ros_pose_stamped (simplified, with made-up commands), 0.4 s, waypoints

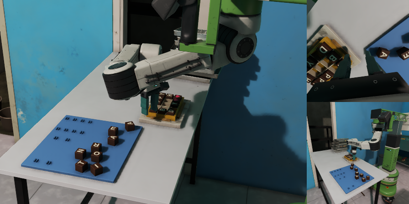R 616 -112 78, 0 0 -100, 49 87 0, 40. Base. Camera 288 1256 811, 20 -87 -45, -97 -24 4
pose: {position: {x: 0.6164, y: -0.1124, z: 0.0785}, orientation: {x: -0.252, y: -0.968, z: -0.001, w: 0.002}}
gripper: {position: 0.0402}
base: {forward: 0.0000, left: 0.0000, turn_left: 0.000}

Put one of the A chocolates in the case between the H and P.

pose: {position: {x: 0.6775, y: -0.0534, z: 0.0587}, orientation: {x: -0.450, y: -0.893, z: -0.002, w: 0.000}}
